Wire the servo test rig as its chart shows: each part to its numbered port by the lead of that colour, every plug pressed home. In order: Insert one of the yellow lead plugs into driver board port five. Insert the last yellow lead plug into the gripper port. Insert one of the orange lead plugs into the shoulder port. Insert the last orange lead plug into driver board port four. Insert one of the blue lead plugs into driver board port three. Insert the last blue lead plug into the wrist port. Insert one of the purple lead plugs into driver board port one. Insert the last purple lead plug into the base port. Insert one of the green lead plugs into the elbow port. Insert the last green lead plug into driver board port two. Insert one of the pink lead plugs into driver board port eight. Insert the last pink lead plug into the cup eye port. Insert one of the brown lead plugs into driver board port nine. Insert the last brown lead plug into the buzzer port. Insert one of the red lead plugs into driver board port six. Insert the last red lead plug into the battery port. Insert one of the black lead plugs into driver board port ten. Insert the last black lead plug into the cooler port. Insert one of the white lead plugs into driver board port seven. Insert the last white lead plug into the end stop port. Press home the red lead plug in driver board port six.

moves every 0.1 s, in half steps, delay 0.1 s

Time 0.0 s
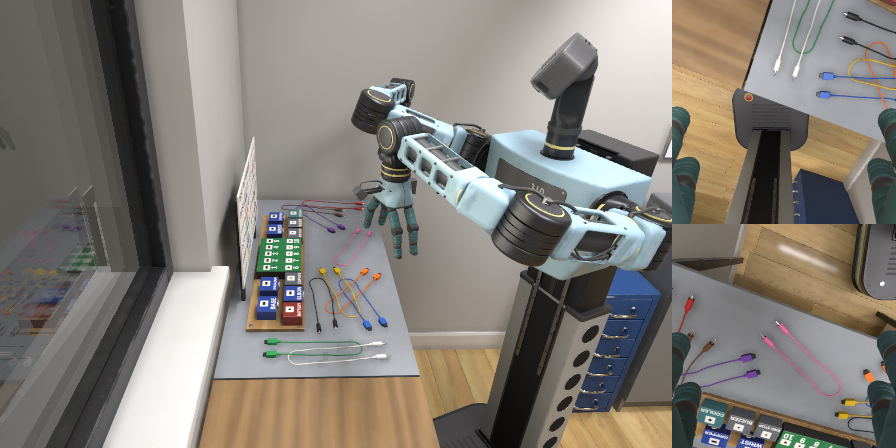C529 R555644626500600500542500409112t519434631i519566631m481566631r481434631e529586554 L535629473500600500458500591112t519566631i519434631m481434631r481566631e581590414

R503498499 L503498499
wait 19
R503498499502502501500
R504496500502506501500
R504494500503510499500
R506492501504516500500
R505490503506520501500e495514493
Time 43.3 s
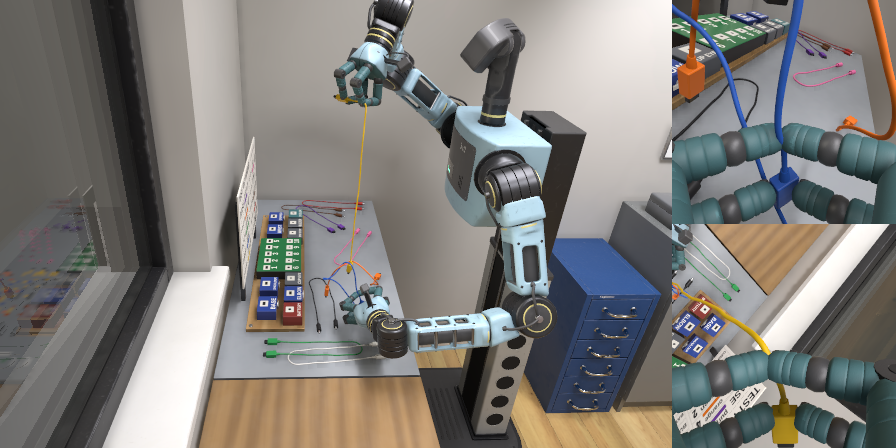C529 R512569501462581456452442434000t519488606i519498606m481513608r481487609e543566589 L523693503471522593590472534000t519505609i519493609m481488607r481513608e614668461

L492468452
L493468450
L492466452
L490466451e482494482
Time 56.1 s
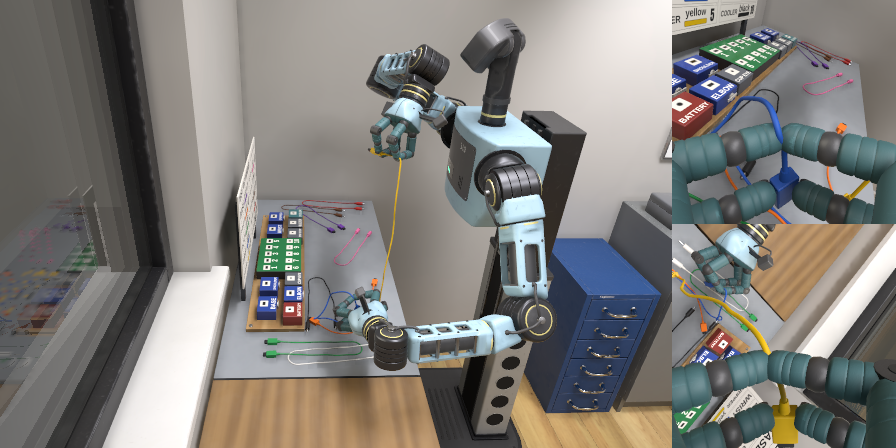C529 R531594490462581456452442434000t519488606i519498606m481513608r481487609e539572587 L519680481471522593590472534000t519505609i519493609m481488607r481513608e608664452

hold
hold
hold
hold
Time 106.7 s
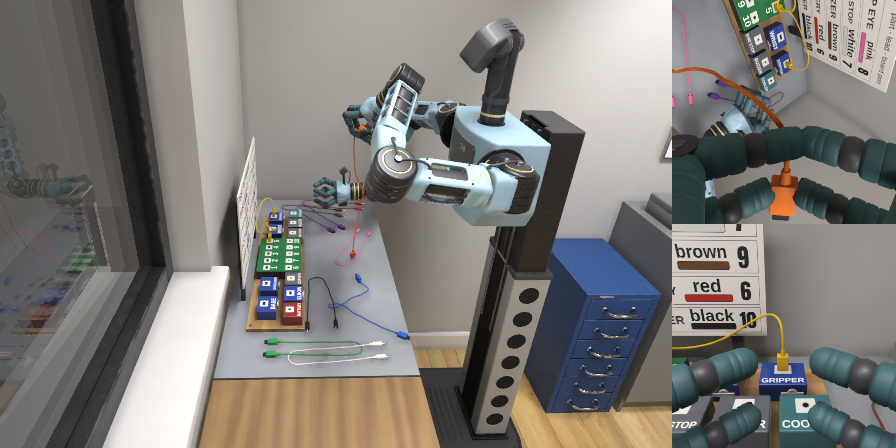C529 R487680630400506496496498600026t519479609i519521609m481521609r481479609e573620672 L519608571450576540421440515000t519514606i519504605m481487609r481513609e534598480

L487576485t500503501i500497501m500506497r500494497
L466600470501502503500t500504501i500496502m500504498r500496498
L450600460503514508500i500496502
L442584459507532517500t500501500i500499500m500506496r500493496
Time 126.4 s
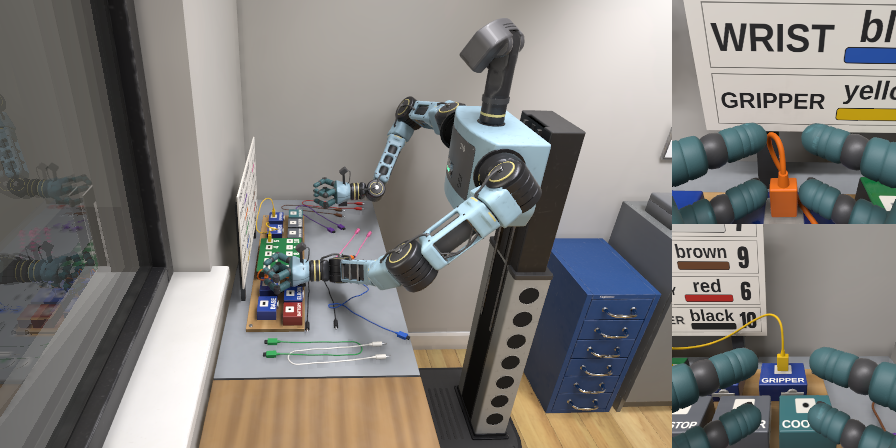C529 R487680630400506496496498600026t519479609i519521609m481521609r481479609e573619672 L457694528400503494494500600017t519517609i519483609m481483609r481517609e551652479

Lt500495500i500505500m500505501r500495500
hold
Lt500495500i500505500m500505500r500495500
Lt500495500i500505500m500500499r500500499
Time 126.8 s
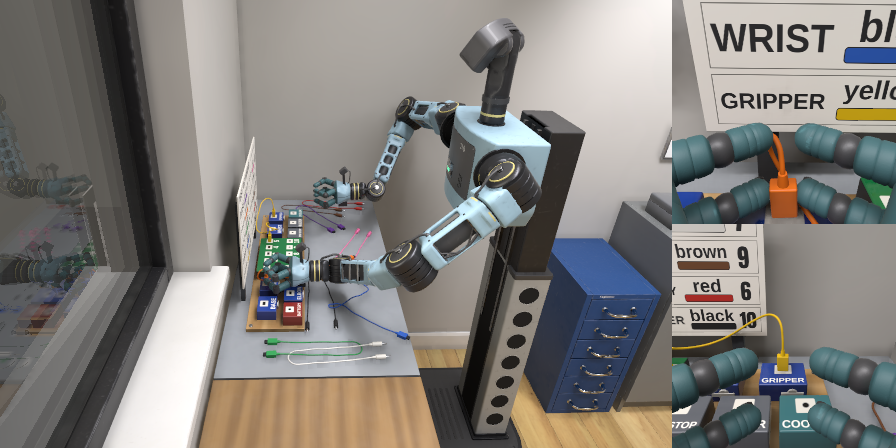C529 R487680630400506496496498600026t519479609i519521609m481521609r481479609e573619672 L457694528400503494494500600009t519512609i519487609m481485610r481514610e551652479

Lt500495500i500505500m500499499
Lt500495500i500505500
Lt500495500i500505500
Lt500498498i500504497m500506497r500494497
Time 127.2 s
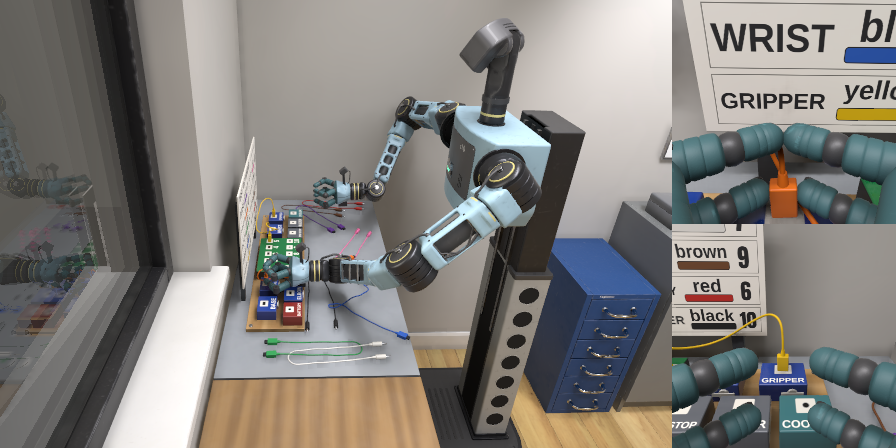C529 R487680630400506496496498600026t519479609i519521609m481521609r481479609e573619672 L457694528400503494494500600000t519507609i519492609m481484609r481515610e551652479

Lt500498496i500505495m500508495r500492495
Lt500501498i500501497m500503498r500497498
Li500500499
hold
hold
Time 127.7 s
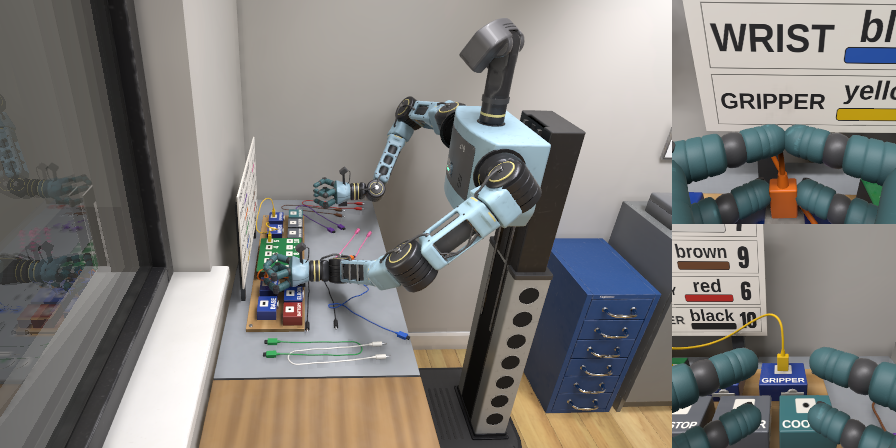C529 R487680630400506496496498600026t519479609i519521609m481521609r481479609e573619672 L457694528400503494494500600000t519507608i519493608m481485609r481514609e551652479

L503502499t500498499i500503498m500506497r500494497
L503506499t500493494i500510491m500513490r500486490
L503508499t500492493i500512489m500516488r500484488
L503510499t500495497i500507495m500511493r500489493
L501512498t500499500i500501499m500506497r500495497
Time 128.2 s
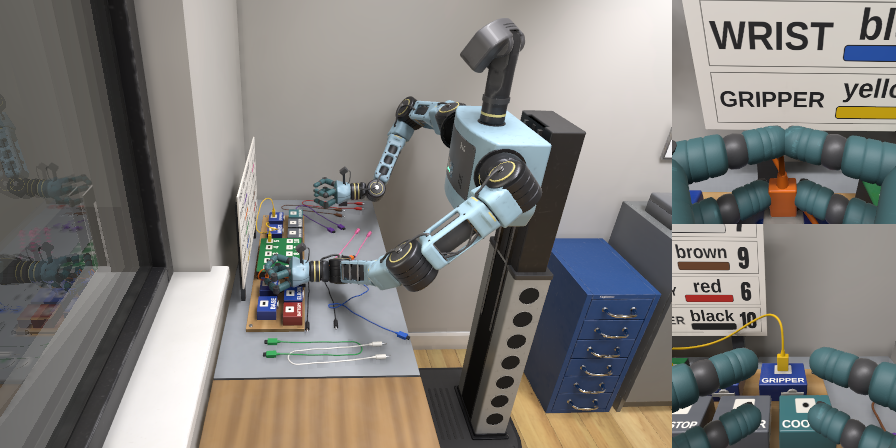C529 R487680630400506496496498600026t519479609i519521609m481521609r481479609e573619672 L457694529400503494494500600000t519505606i519495606m481487608r481513608e551652480

L501512498i500502499r500494496
Lt500493495i500510492m500514490r500486490
Lt500489491i500516485m500520483r500481483
Lr500481483
Li500516486r500481483
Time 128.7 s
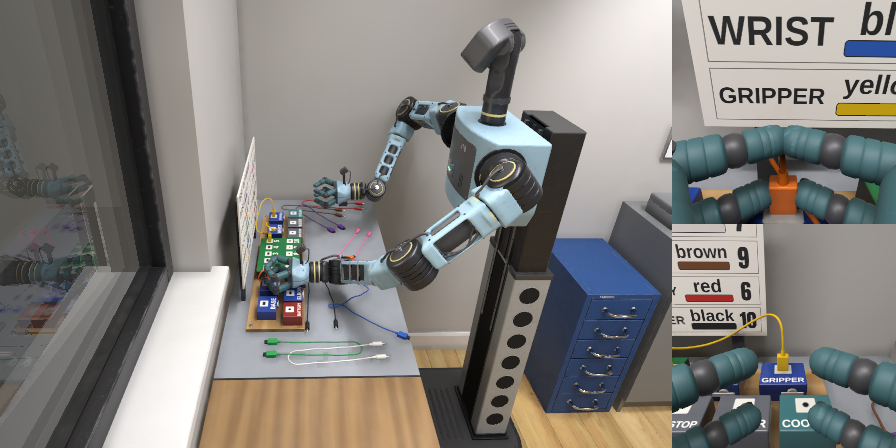C529 R487680630400506496496498600026t519479609i519521609m481521609r481479609e573620672 L457695529400503494494500600000t519505606i519495607m481487608r481513608e551652481

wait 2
L501508498
hold
L499508497
L499510497
L499512497
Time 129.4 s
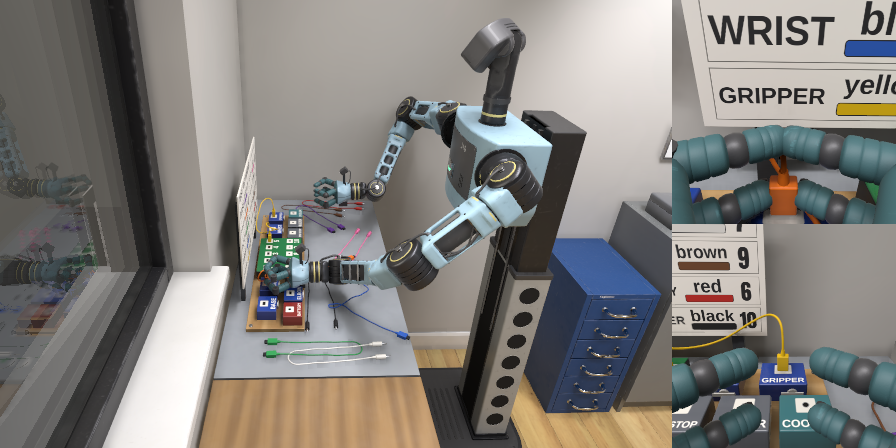C529 R487680630400506496496498600026t519479609i519521609m481521609r481479609e573620672 L457695529400503494494500600000t519505606i519495607m481487608r481513608e551652481

L499514497
hold
hold
hold
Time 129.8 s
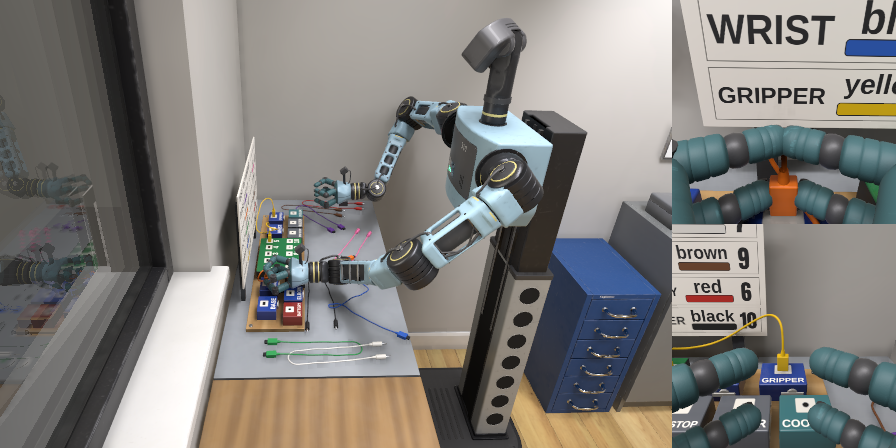C529 R487680630400506496496498600026t519479609i519521609m481521609r481479609e573620672 L457695529400503494494500600000t519505606i519495607m481487608r481512608e551652481

L501508498
L501504498
L504500497
L504496497
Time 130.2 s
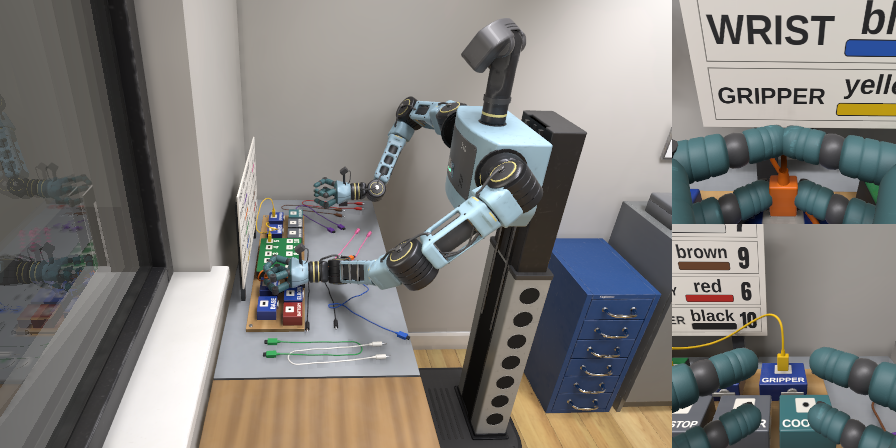C529 R487680630400506496496498600026t519479609i519521609m481521609r481479609e573620672 L457695529400504494494500600000t519505606i519495607m481487608r481512608e551652481

L504494497
L504494497
L504494497
Lt500492493i500514487m500518485r500482485
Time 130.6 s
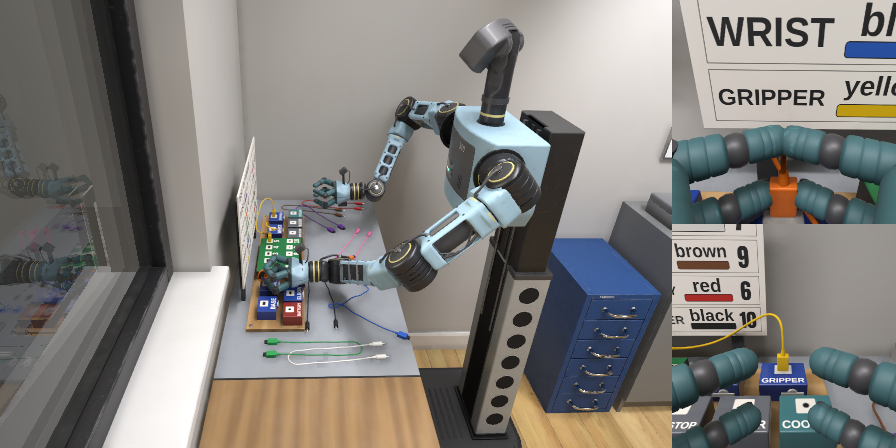C529 R487681630400506496496498600026t519479609i519521609m481521609r481479609e573620672 L457695529400503494494500600000t519505606i519495607m481487608r481513608e551652480

Lt500495496i500509492m500514490r500486490
Lt500498498i500505495m500510494r500490494
Lt500502500i500500499m500505497r500494497
Lt500503501i500497501m500502499r500497499
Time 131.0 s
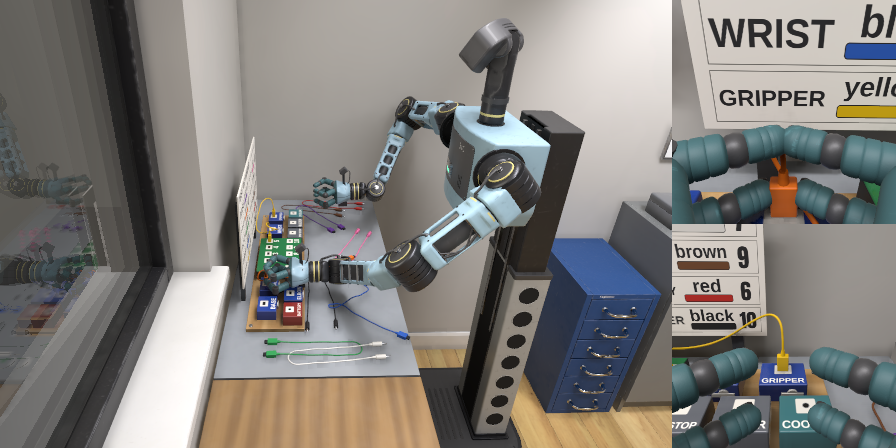C529 R487680630400506496496498600026t519479609i519521609m481521609r481479609e573619672 L457695529400503494494500600000t519506607i519495607m481487609r481513609e551652480

Lt500503501
Lm500503498
L501500498t500496497i500506495m500511493r500489493
L501504498t500490492i500513488m500518486r500482485
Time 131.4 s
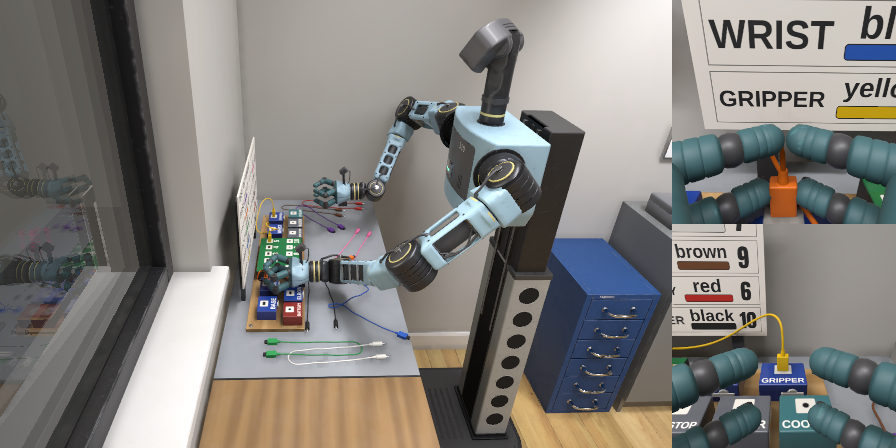C529 R487680630400506496496498600026t519479609i519521609m481521609r481479609e573619672 L457694529400503494494500600000t519509608i519492608m481486609r481514610e551652480

L501510498t500489490i500516485m500520482r500480481
L503514499t500493495i500510491m500517486r500483486
Lt500497498i500505496m500512491r500487491
Lt500501501i500500499m500508495r500492495
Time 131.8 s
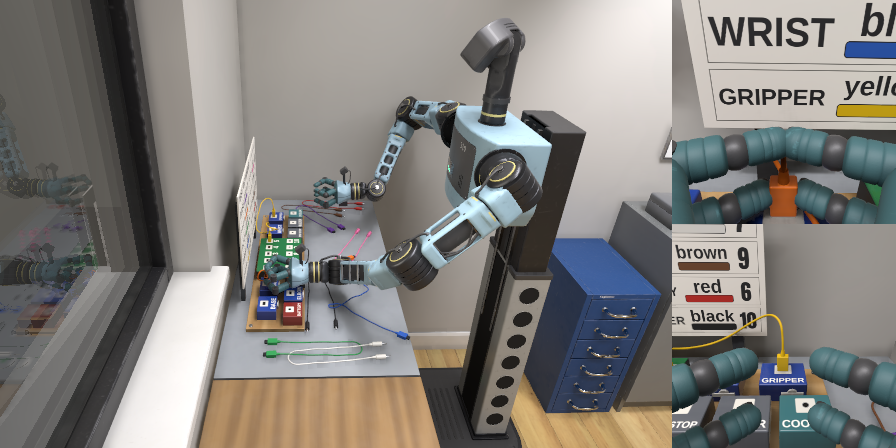C529 R487680630400506496496498600026t519479609i519521609m481521609r481479609e573619672 L457695529400502494494500600000t519506605i519496605m481487609r481513609e551652481

Lt500504502i500496502m500503498r500497498
Lt500504502i500495502m500503498r500497498
Lm500503498
Lt500496497i500505496m500511493r500489493
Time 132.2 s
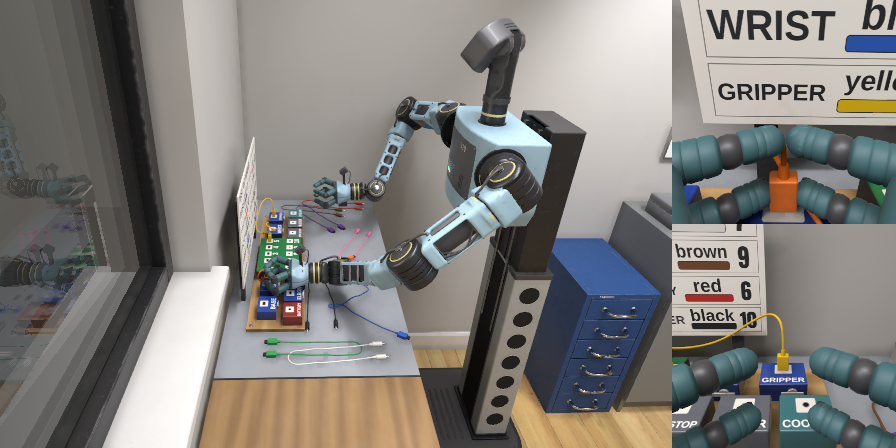C529 R487681630400506496496498600026t519479609i519521609m481521609r481479609e573620672 L457696529400503494494500600002t519509607i519492607m481486609r481514609e551653481

Lt500490492i500514489m500517486r500483486
Lt500488490i500517485m500520482r500480482
Lt500491494i500513490m500520483
R499502493501496498500i500499499m500499499r500501499 L504502497t500492495i500511491m500518484r500482484
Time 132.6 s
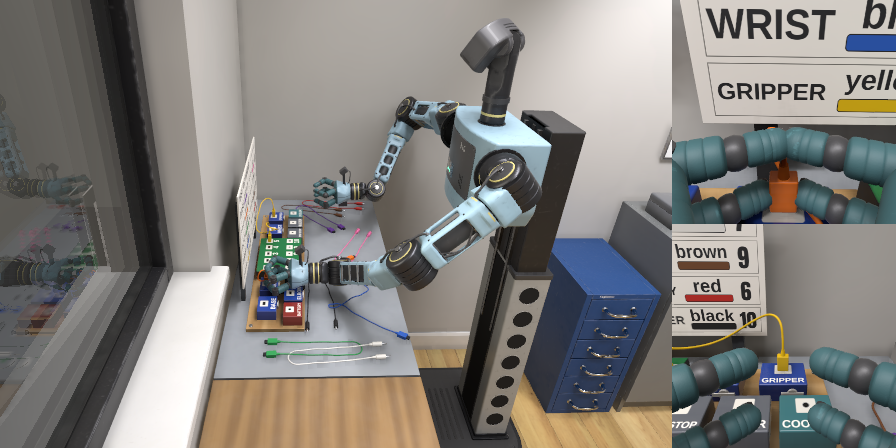C529 R487680630400506496496498600026t519479609i519521609m481521609r481479609e573620672 L456696529400503494494500600000t519506605i519496604m481487608r481513609e551653481

R494510481498484495500t500502499i500496498m500495498r500504498 L504498497t500500499i500503498m500511491r500489491
R491522464496468489500t500501500i500499500m500499500r500501500 L504494497t500511503i500489503m500498498r500502498
R492534443495452482500t500503499i500495498m500495498r500505498 L504490497t500513503i500483504m500492500r500508500
R499540424494442475500t500500501i500501501m500501501r500500501 L509486500t500513503i500484504m500491500r500508500
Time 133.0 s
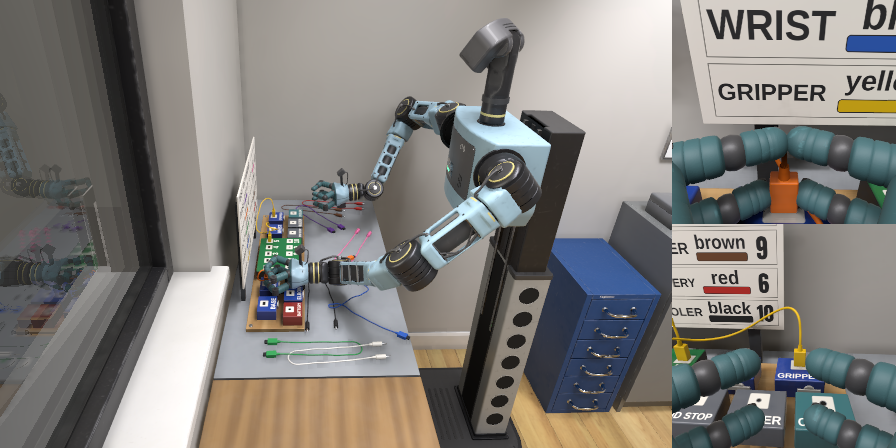C529 R485683626402510484484500599022t519481608i519519608m481519608r481481608e573619672 L457696528400503494494500600003t519511607i519492605m481486608r481515608e551653481

R511542408496438467500r500499501 L521484499i500490503m500492502r500508501e497492483
R524540400500440460500 L538484500m500497501r500503501
R534534399504444451500 L557480501
R537526405511450445500 L577476502r500499500
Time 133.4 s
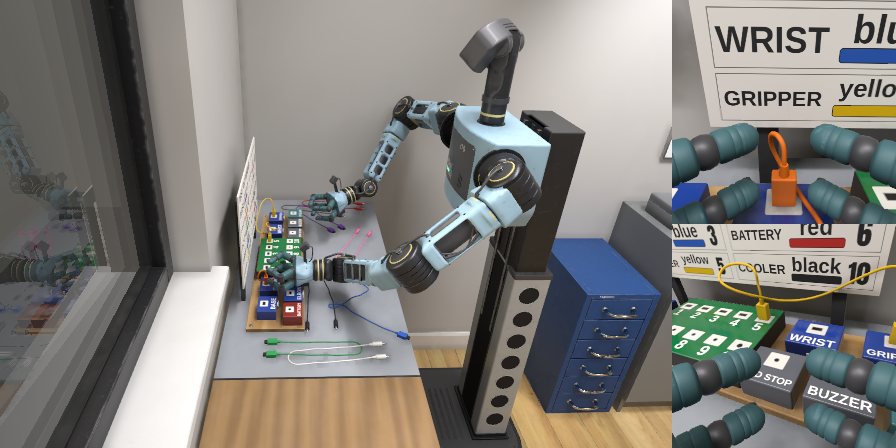C529 R487691609418527450451509586023t519481609i519519609m481519609r481481609e571619671 L461693529400503494494500600026t519521609i519479609m481478609r481522609e551652477

R539520415519458443500 L592472503
R542516423526464442500 L600472495503506499500
R542512432533472441500 L602468478507520495500
R542510436540478441500 L593468459512534488500
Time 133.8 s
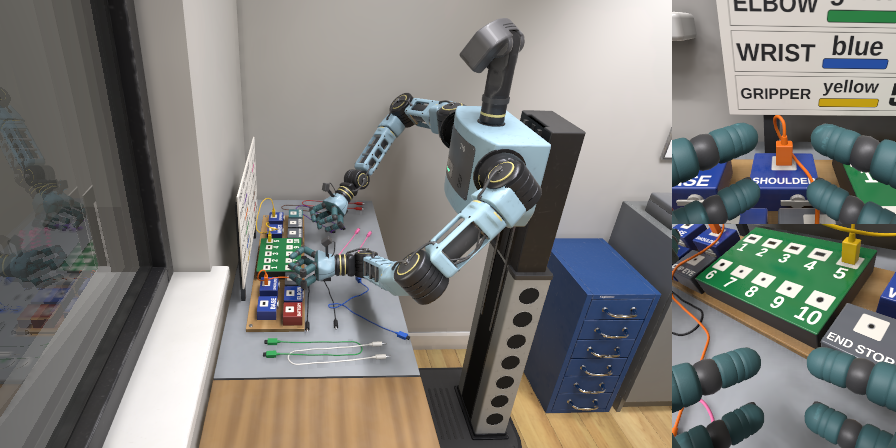C529 R495696595447557437436521574023t519481609i519520609m481520609r481480609e568617670 L477688529400505496496499600026t519521609i519479609m481478609r481521609e554652468

R542510440547484445500 L576474444518550482500
R546512442550488447500 L559482438519558474500
R548510443555494451500 L548486437519558469500
R550512447560498458500 L542488436518556467500
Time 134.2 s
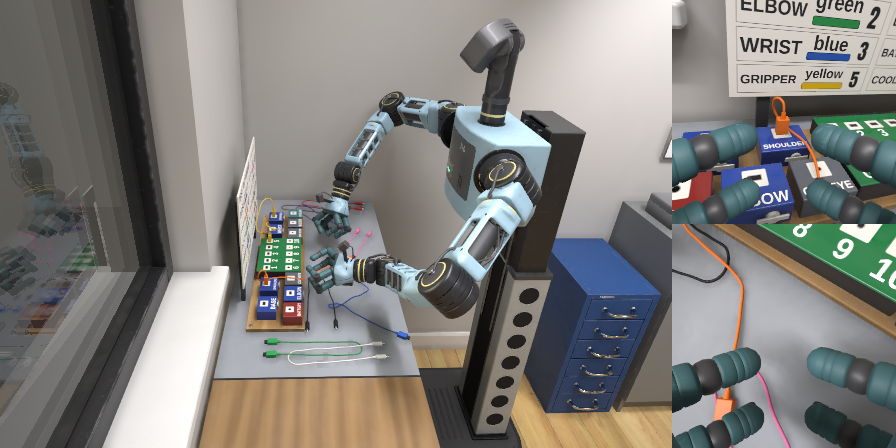C529 R503699584477586454436523573023t519481609i519520609m481520609r481480609e557614665 L490685520405516527525488596027t519521609i519479609m481478609r481521609e563642445

R557514447566500465500 L540490437517550466500
R557520452562502472500 L539492430514544462500
R548528461550502480500 L538490421509536458500
R535530473535502488500 L541492406503526453500
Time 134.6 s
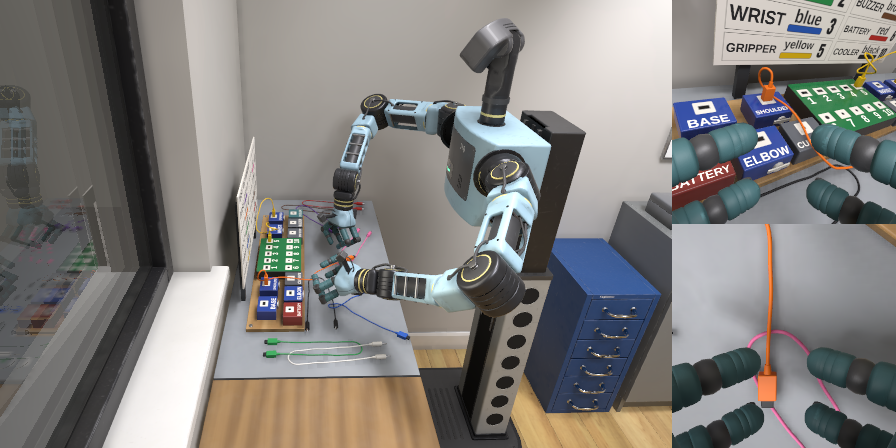C529 R512703576496599489440507579023t519481609i519520609m481520609r481480609e540613649 L497683510422530554547470583027t519521609i519479609m481479609r481521609e577627429

L541492389496512449500e594450468
R511508496 L540492381489500450500e585450477
L536490384482490454500
L530488388477484456500
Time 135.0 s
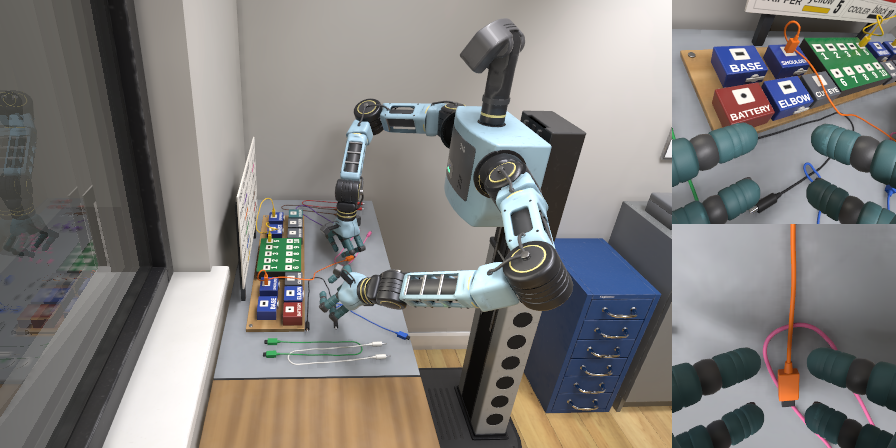C529 R516706574500600500440500580023t519481609i519520609m481520609r481480609e534615639 L504682490438552558541459581027t519521609i519479609m481479609r481521609e593617422

L525490379469476454500
L524490374461472448500
L519492378456472445500
L515492392454476444500
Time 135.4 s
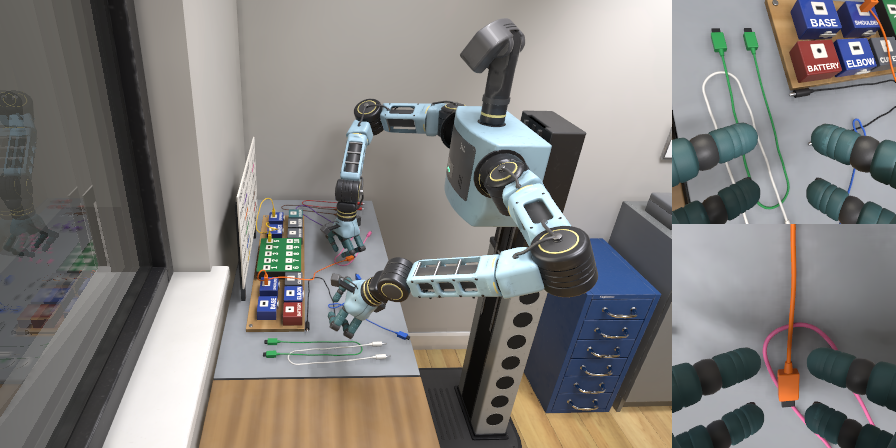C529 R516706574500600500440500580023t519481609i519520609m481520609r481480609e534615639 L509681469450578539519466592027t519521609i519479609m481479609r481521609e602608421

L510494407452478443500
L508494424454480444500
L506492443460484454500
L505494462472488466500
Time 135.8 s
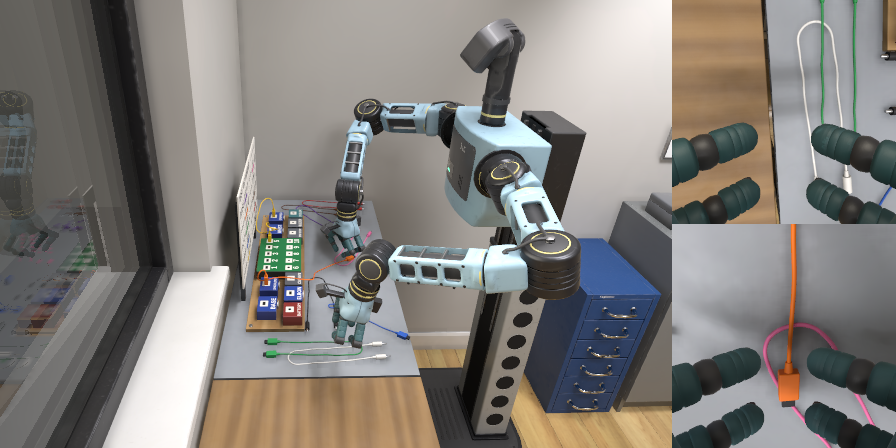C529 R516706574500600500440500580023t519481609i519520609m481520609r481480609e534615639 L512681452477597510499489599027t519521609i519479609m481479609r481521609e596610421

L503494479483492481500
hold
L503498499
hold
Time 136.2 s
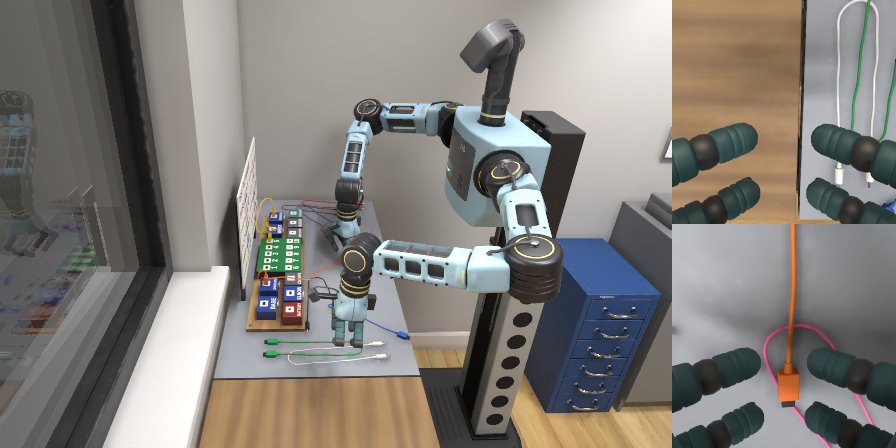C529 R516706574500600500440500580023t519481609i519520609m481520609r481480609e534615639 L512680448488599500494499600027t519521609i519479609m481479609r481521609e590613422

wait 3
R503500504 L503500504
R502500505
hold
L501498503
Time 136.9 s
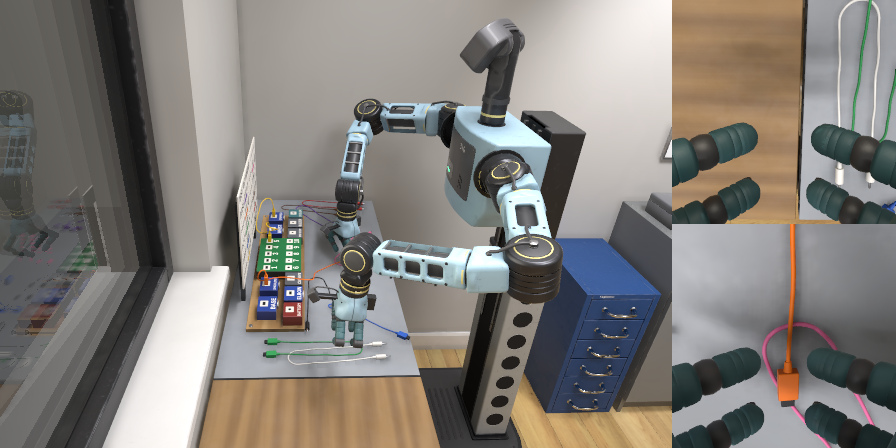C529 R516706574500600500440500580023t519481609i519520609m481520609r481480609e534615639 L512681448488599499494500600027t519521609i519479609m481479609r481521609e590613422

hold
hold
R505488504499500506500t500498500i500501500m500501500r500499500
R505480507497500512500
R507484508490500515500
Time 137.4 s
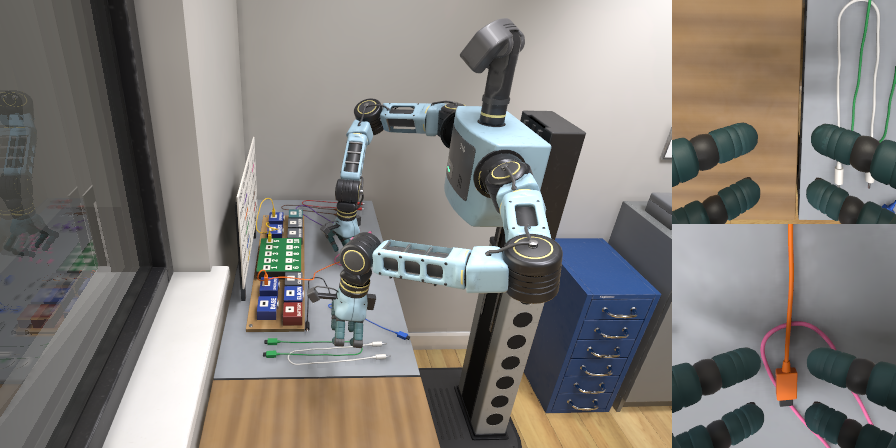C529 R516706574499600500440500580024t519480609i519520609m481520609r481480609e534615640 L512681449488599500494500600027t519521609i519479609m481479609r481521609e590613422

R507498508487500514500m500501500r500499500
Ri500501500
R503504504496500505500
hold
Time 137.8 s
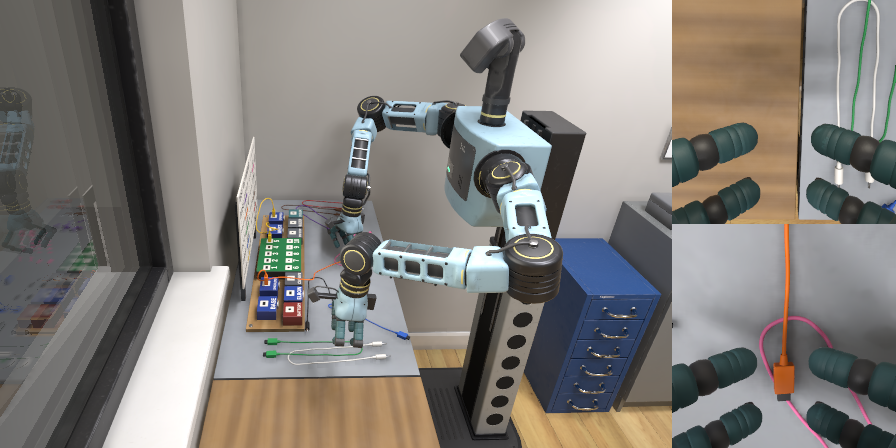C529 R517704576491599494440500580026t519479609i519521609m481521609r481479609e537614645 L512680449488599500494500600027t519521609i519479609m481479609r481521609e590613422

hold
hold
R504514502
R502530501498500499500
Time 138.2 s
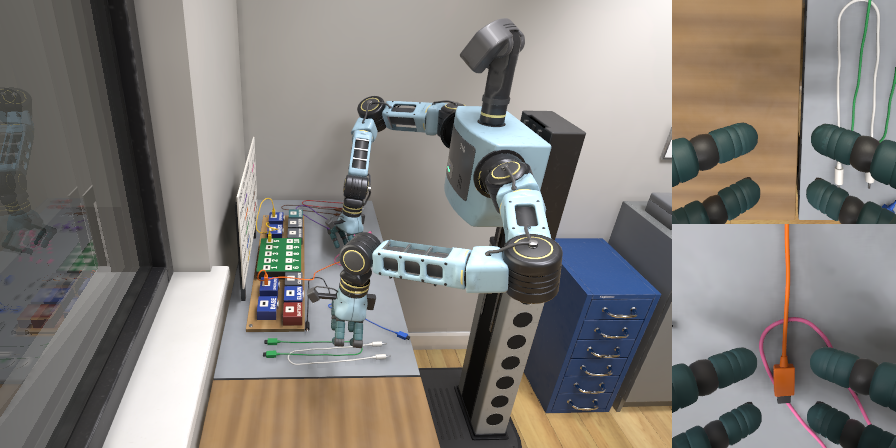C529 R516705575490599493440499580027t519479609i519521609m481521609r481479609e537614645 L512680449488599500494500600027t519521609i519479609m481479609r481521609e590613422

R502540501e494516486
R502538501
R502530501
R502522501
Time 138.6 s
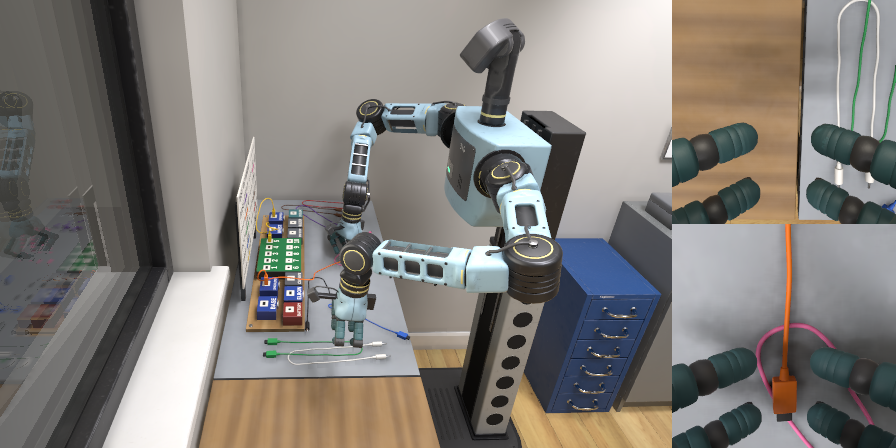C529 R517711575491599493440500580027t519479609i519521609m481521609r481479609e536617643 L512680449488599499494500600027t519521609i519479609m481479609r481521609e590613422

R504512502
hold
hold
hold
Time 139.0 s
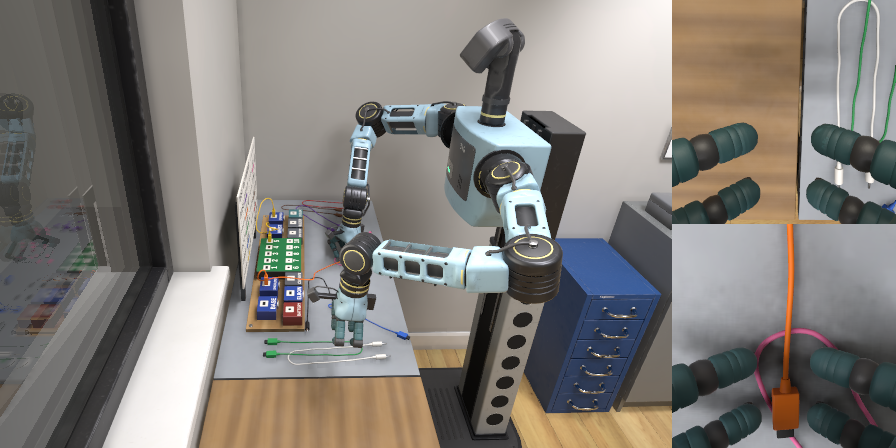C529 R517714575491599493440500580027t519479609i519521609m481521609r481479609e536618642 L512680449488599499494500600027t519521609i519479609m481479609r481521609e590613422

Rt500505500i500495500m500495500r500505500
hold
Rt500505500i500495500m500495500r500505500
Rt500505500i500495500m500495500r500505500
Rt500505500i500495500m500495500r500505500
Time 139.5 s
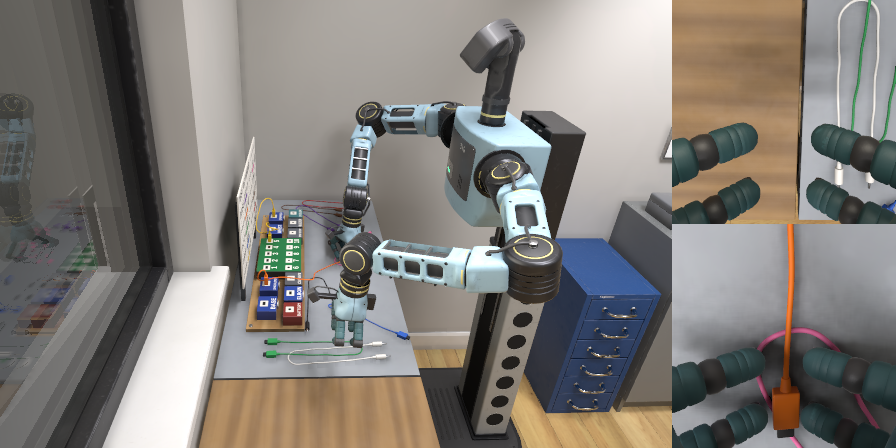C529 R517714575491599493440500580018t519483609i519517609m481517609r481483609e536618643 L512680449488599499494500600027t519521609i519479609m481479609r481521609e590613422

Rt500505500i500495500m500495500r500505500
Rt500505500i500495500m500501500r500500501
Rt500505500i500495500m500501500r500499500
Rt500505500i500495500
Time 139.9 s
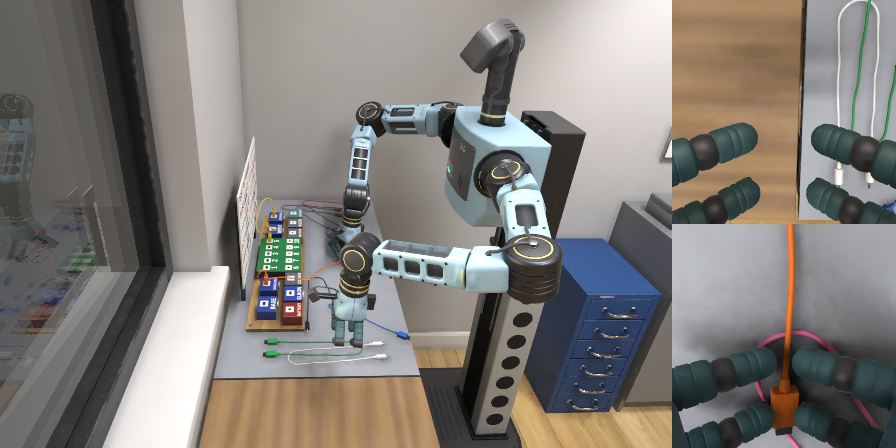C529 R517713575491599493440500580006t519489609i519511609m481514610r481487609e536618643 L512680449488599499494500600027t519521609i519479609m481479609r481521609e590613422

Rt500505500i500495501
Rt500502500i500497500m500499500r500501500
Rt500501498i500499498m500497498r500503498
Rt500500498
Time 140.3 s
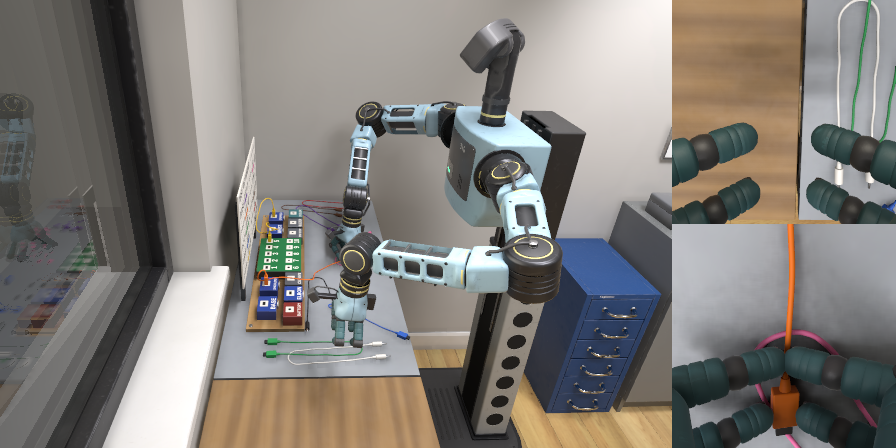C529 R517714575491599493440500580000t519494610i519507610m481514609r481486609e536618643 L512680449488599499494500600027t519521609i519479609m481479609r481521609e590613422

Rt500502499i500498498m500496499r500504499
Rm500497499r500503499
hold
Rt500501499
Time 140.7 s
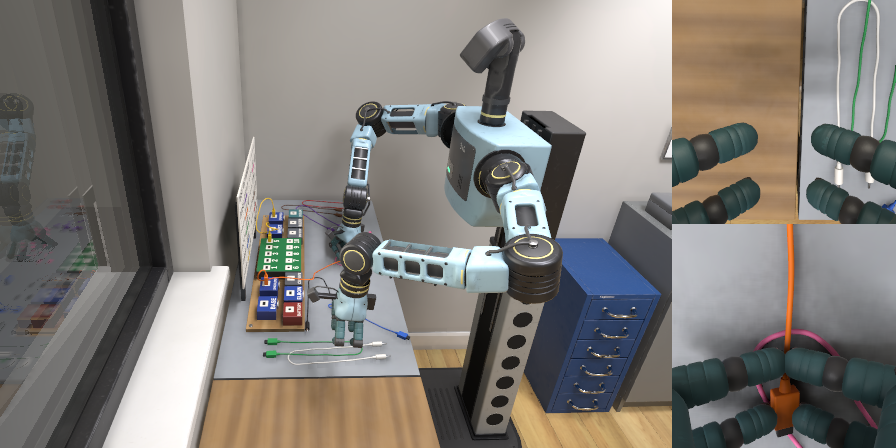C529 R517713575491599493440500580000t519494609i519507609m481512608r481488608e536618643 L512680449488599499494500600027t519521609i519479609m481479609r481521609e590613422

hold
R502500501
R502492501
R499480497
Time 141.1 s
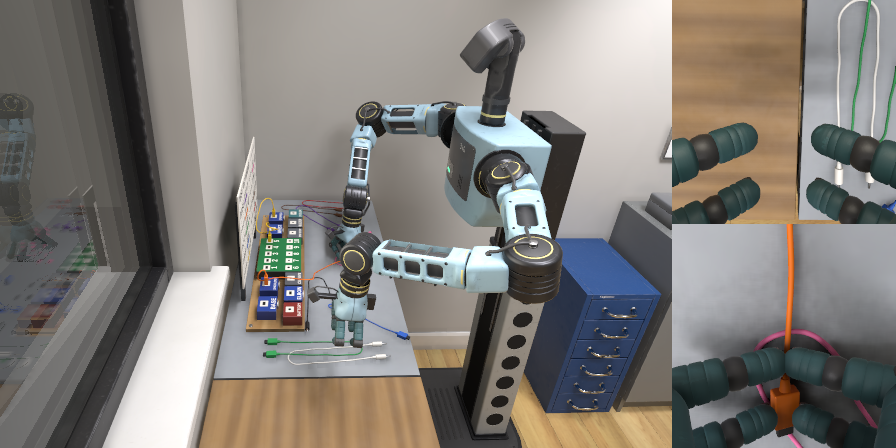C529 R517713575491599493440500580000t519494609i519507609m481512608r481488608e536618643 L512680449488599499494500600027t519521609i519479609m481479609r481521609e590613422

R488466483500508500500
R476458466500518500500
R465468448500528500500
R461484439500532500500
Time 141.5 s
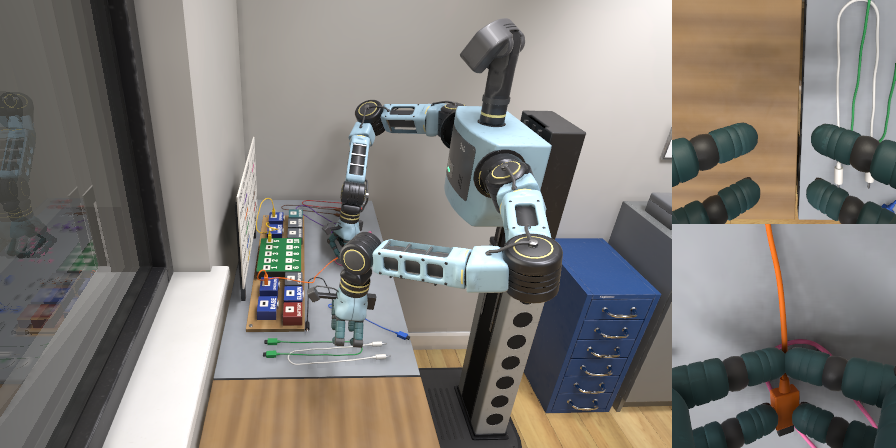C529 R514708572490599493446500584000t519494609i519507609m481512609r481489608e535616641 L512680449488599499494500600027t519521609i519479609m481479609r481521609e590613422

R461506439500532500500
R466520446499526502500
R481528466499518502500
R492526485
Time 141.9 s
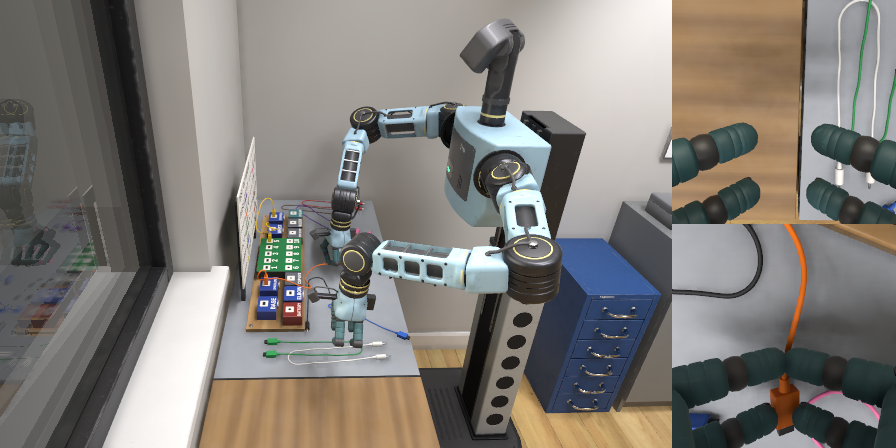C529 R507709561490599496462500592000t519494609i519507609m481512609r481489608e531619631 L512681448488599499494500600027t519521609i519479609m481479609r481521609e590613422

R499522497
R501516503
hold
R502504501
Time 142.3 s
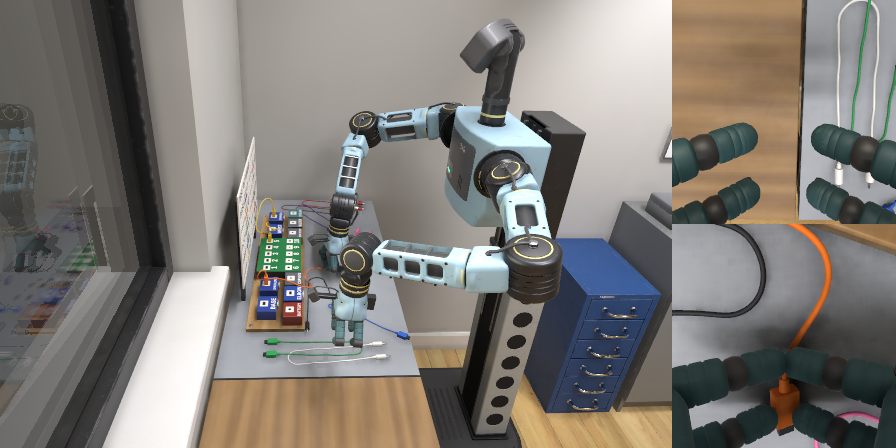C529 R506713560489599496464500593000t519494609i519507609m481512609r481489608e530622627 L512680449488599499494500600027t519521609i519479609m481479609r481521609e590613422

hold
hold
hold
Rt500499499i500500499m500499499r500501499
